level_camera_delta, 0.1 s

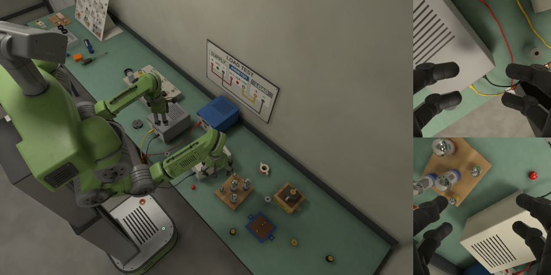R 52 1046 524, 9 100 3, -99 9 5, 77, tips 18 -46 147, 18 47 147, -18 46 146, -18 -46 147. L -210 1041 812, 10 99 3, 4 3 -100, 46, tips 18 31 131, 18 -31 131, -18 -31 131, -18 30 130. Base. Camera 1245, 0 83 56, 100 0 0

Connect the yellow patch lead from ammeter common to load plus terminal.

R499500500500500500499t500500500i500500500m500500500r500500500 L499500501501501500499t500500500i500500500m500500500r500500500 B500500500
